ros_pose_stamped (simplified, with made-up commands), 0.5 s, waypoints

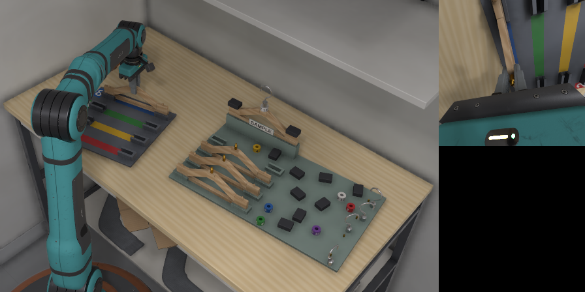R 695 181 91, -2 -1 -100, -100 0 2, 11. Camera -612 -797 1376, 65 32 -69, 46 -89 3
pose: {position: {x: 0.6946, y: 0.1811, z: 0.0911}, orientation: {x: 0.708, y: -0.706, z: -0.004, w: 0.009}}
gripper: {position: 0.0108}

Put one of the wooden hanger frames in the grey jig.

pose: {position: {x: 0.6931, y: 0.1805, z: 0.0821}, orientation: {x: 0.708, y: -0.706, z: 0.002, w: 0.001}}
gripper: {position: 0.0000}
